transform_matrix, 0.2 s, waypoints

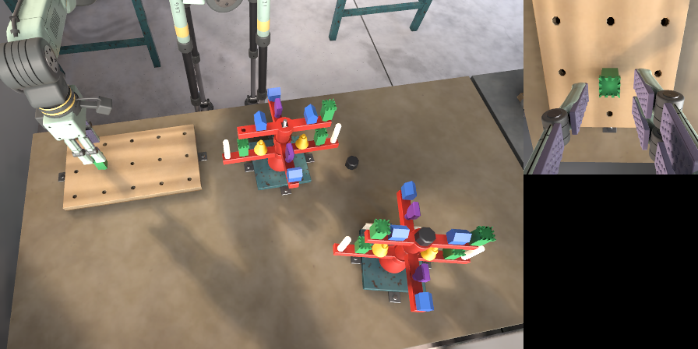R 681 -314 111, -1 1 -100, 100 6 -1, 40. Camera 1126 -23 776, -45 8 -89, 13 99 2
matrix: -0.058 0.998 -0.005 0.681 0.998 0.058 0.005 -0.314 0.006 -0.005 -1.000 0.111; gripper: 0.040

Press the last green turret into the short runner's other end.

matrix: -0.058 0.998 -0.002 0.681 0.998 0.058 -0.001 -0.323 -0.001 -0.002 -1.000 0.074
